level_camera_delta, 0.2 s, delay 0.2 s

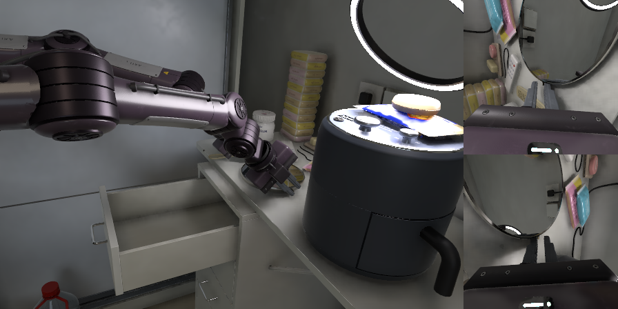R 171 371 674, 65 69 31, 63 -72 30, 12. L 87 371 850, 65 69 31, -62 72 -30, 13. Camera 541, 3 40 92, 100 -6 0

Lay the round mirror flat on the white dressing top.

R494499497500500501501 L495499497500500500501
